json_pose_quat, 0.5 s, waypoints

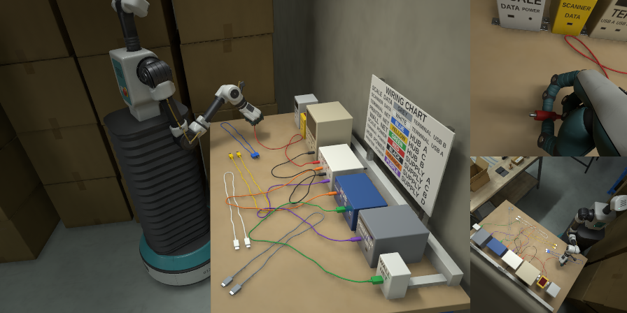R 432 -257 908, 17 35 -92, 58 -79 -19, 0, tips 17 35 106, 25 55 107, 6 45 63, -10 43 56, -22 42 51. Base. Camera -416 -1487 1658, 42 73 -53, 83 -56 -10
{"arm": {"position": [0.432, -0.257, 0.908], "rotation": [0.143, -0.936, -0.291, -0.134], "gripper": 0.000, "thumb": [0.017, 0.035, 0.106], "index": [0.025, 0.055, 0.107], "middle": [0.006, 0.045, 0.063], "ring": [-0.010, 0.043, 0.056], "little": [-0.022, 0.042, 0.051]}, "base": [0.000, 0.000, 0.000]}

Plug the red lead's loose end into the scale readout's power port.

{"arm": {"position": [0.476, -0.279, 0.917], "rotation": [0.130, -0.979, -0.020, -0.159], "thumb": [0.020, 0.041, 0.103], "index": [0.020, 0.050, 0.104], "ring": [-0.011, 0.043, 0.056], "little": [-0.021, 0.041, 0.051]}}
